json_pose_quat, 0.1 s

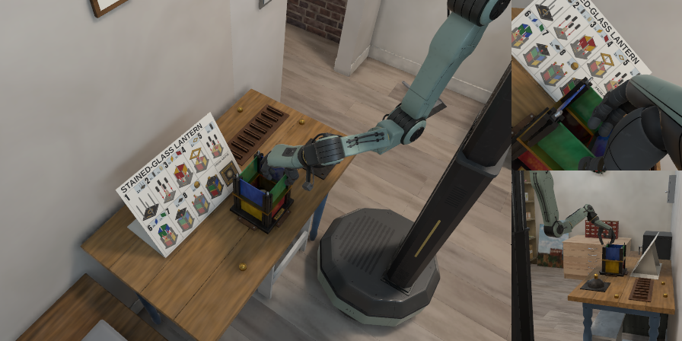R 372 409 217, 9 -11 -99, 99 11 8, 40, tips 19 27 148, 31 86 150, 8 86 150, -13 48 79. Base. Camera -16 1113 1285, 34 -51 -79, -82 -57 1
{"arm": {"position": [0.372, 0.409, 0.217], "rotation": [0.073, 0.666, 0.742, -0.010], "gripper": 0.040, "thumb": [0.019, 0.027, 0.148], "index": [0.031, 0.086, 0.150], "middle": [0.008, 0.086, 0.150], "ring": [-0.013, 0.048, 0.079]}, "base": [0.000, 0.000, 0.000]}

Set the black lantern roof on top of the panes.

{"arm": {"position": [0.373, 0.397, 0.238], "rotation": [0.068, 0.609, 0.791, -0.008], "gripper": 0.044, "thumb": [0.020, 0.025, 0.148], "index": [0.031, 0.088, 0.150], "middle": [0.008, 0.088, 0.150]}}
